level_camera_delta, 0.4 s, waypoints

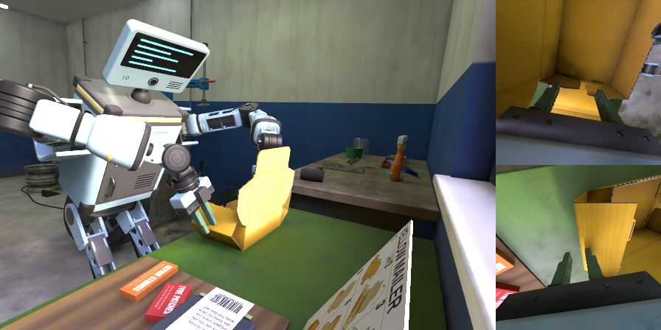R -94 293 682, 41 90 16, 45 -35 82, 26. L 77 292 931, -4 99 -10, -83 3 56, 65. Base. Camera 375, 1 18 98, 100 -5 0

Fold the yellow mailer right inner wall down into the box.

R510499511513494492528 L498519502502500502502 B500500500
